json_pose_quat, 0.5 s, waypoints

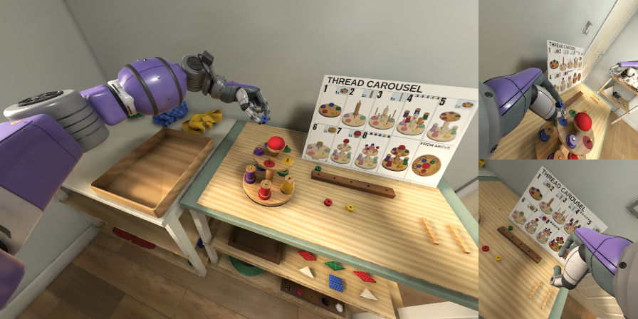R 534 -345 232, 0 0 -100, 99 17 0, 12, tips 17 28 106, 18 66 108, 6 43 74, -10 40 66. L 600 102 213, -41 -72 -55, -87 50 0, 7, tips 15 -30 124, 16 -61 125, 7 -45 64, -11 -42 57. Base. Head 20 43. Camera 190 28 436, 69 24 -68, 33 -94 0
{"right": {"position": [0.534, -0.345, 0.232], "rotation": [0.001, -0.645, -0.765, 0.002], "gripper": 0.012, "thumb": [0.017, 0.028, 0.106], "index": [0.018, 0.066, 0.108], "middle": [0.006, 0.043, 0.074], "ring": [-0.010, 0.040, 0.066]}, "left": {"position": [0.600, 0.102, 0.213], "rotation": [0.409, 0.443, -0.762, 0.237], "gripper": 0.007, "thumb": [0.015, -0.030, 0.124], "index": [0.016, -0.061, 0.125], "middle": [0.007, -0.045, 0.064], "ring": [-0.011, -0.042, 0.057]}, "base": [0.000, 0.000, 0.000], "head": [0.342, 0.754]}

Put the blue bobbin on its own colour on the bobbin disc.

{"right": {"position": [0.534, -0.345, 0.231], "thumb": [0.017, 0.027, 0.106], "index": [0.017, 0.066, 0.108]}, "left": {"position": [0.578, 0.076, 0.192], "rotation": [0.604, 0.324, -0.666, 0.295], "gripper": 0.000, "thumb": [0.016, -0.037, 0.123], "index": [0.017, -0.054, 0.123], "ring": [-0.011, -0.043, 0.057]}}
